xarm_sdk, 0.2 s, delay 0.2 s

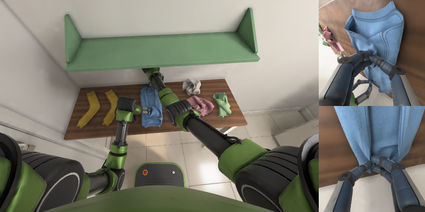R 706 41 830, 14 21 -97, -10 97 20, 0, tips 0 -6 145, 12 7 146, -12 7 146. L 479 82 843, 26 -60 -75, 13 80 -59, 0, tips 0 5 144, 12 -6 146, -12 -4 146. Base. Camera 103 1 1541, 52 0 -85, 0 -100 0
right.set_servo_cartesian([705.7, 40.9, 830.3, 168.3, 9.3, -176.0])
right.set_gripper_position(0)
right.move_thumb(0.0, -6.2, 144.9)
right.move_index(11.5, 6.6, 146.0)
right.move_middle(-11.5, 7.0, 145.6)
left.set_servo_cartesian([478.9, 82.3, 843.0, -141.9, 16.6, -176.4])
left.set_gripper_position(0)
left.move_thumb(0.0, 5.4, 144.2)
left.move_index(11.5, -5.8, 145.9)
left.move_middle(-11.5, -4.2, 145.6)
base.move(0.0, 0.0, 0.0)

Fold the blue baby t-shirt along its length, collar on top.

right.set_servo_cartesian([701.9, 51.3, 842.0, 165.9, 12.8, -174.1])
right.set_gripper_position(190)
right.move_thumb(0.0, -23.7, 145.5)
right.move_index(11.5, 21.1, 147.0)
right.move_middle(-11.5, 22.4, 146.5)
left.set_servo_cartesian([476.9, 100.1, 856.5, -144.7, 17.2, -178.1])
left.set_gripper_position(179)
left.move_thumb(0.0, 22.4, 145.2)
left.move_index(11.5, -21.8, 146.9)
left.move_middle(-11.5, -20.4, 146.5)
